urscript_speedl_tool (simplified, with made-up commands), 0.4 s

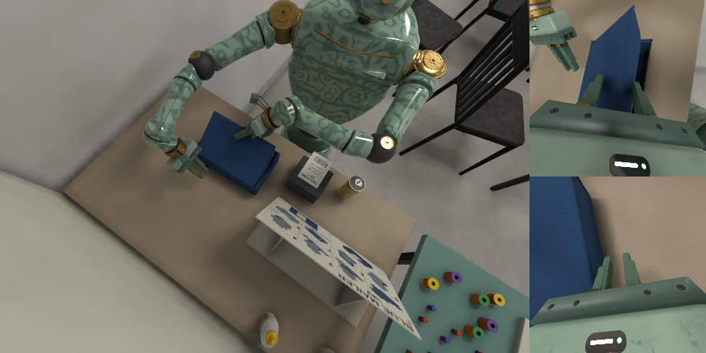R -173 815 317, 50 82 -26, -54 7 -84, 20. L -32 744 446, -70 71 4, 48 42 77, 49. Base. Camera 897, 6 93 35, 100 -7 0

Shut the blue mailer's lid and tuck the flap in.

right: speedl(in_tool([0.032, -0.061, 0.056, 0.00, 0.00, 0.00]), a=5)
right: rq_move(208)
left: speedl(in_tool([-0.013, 0.030, 0.017, 0.20, 0.02, 0.17]), a=5)
left: rq_move(143)
set_base([0.000, 0.000, 0.000])
